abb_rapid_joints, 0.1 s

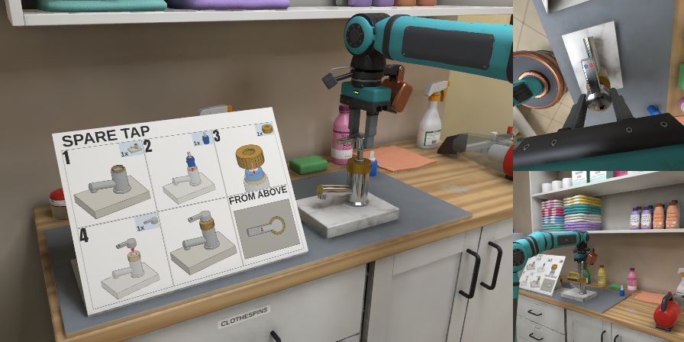R joints -11 3 85 0 92 97, 672 122 191, 0 0 -100, 100 7 0, 41. Base. Camera -144 729 486, 86 -37 -35, -40 -92 0
MoveAbsJ [-11.2,2.8,85.1,0.2,92.0,97.1], vmax, fine, tool0;
g_MoveTo 41.1;
Set_base [0.0,0.0,0.0];

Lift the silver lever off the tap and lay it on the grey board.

MoveAbsJ [-10.3,2.6,85.1,0.1,92.2,96.8], vmax, fine, tool0;
g_MoveTo 31.3;
